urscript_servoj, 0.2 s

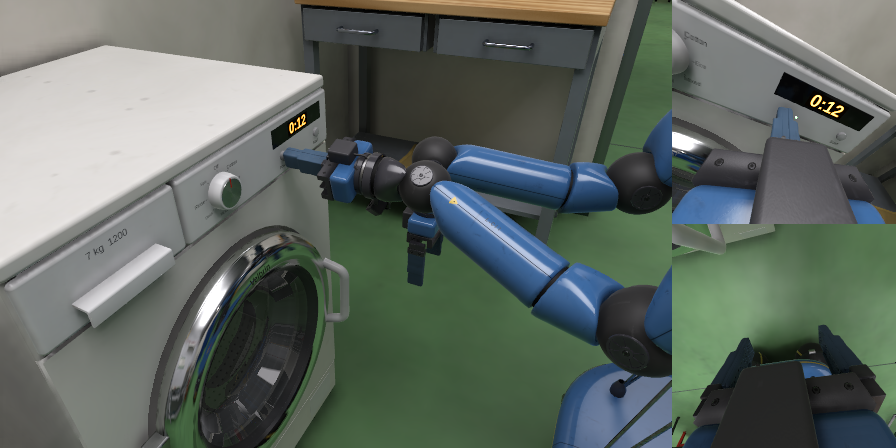R joints -15 21 79 0 -100 15, 544 -90 511, 0 0 -100, 0 -100 0, 94. L joints -21 18 87 -56 -26 68, 735 50 760, 100 1 0, 1 -97 26, 0. Torso joints 382. Camera 322 655 1118, 41 -72 -56, -88 -47 -3
servoj([-0.2637, 0.3583, 1.3780, -0.0001, -1.7369, 0.2639]) # right
rq_move(0) # right
servoj([-0.3673, 0.3140, 1.5250, -0.9700, -0.4571, 1.1794]) # left
rq_move(255) # left
set_torso([0.382])

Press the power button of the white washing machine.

servoj([-0.2651, 0.3573, 1.3813, -0.0007, -1.7382, 0.2647]) # right
servoj([-0.3548, 0.2152, 1.6713, -0.8780, -0.4758, 1.0804]) # left
rq_move(146) # left
